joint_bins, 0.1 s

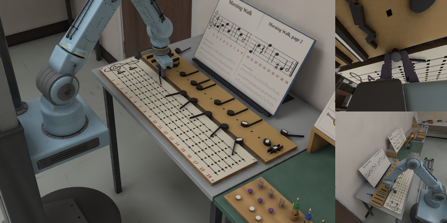R joints -6 37 6 113 -17 35 16, 521 89 15, 0 0 -100, -12 -99 0, 21. Torso joints 434. Base. Camera -312 -1283 1038, 42 67 -61, 84 -54 -1

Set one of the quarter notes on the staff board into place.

128 128 128 128 128 128 128 54 128 128 128 128
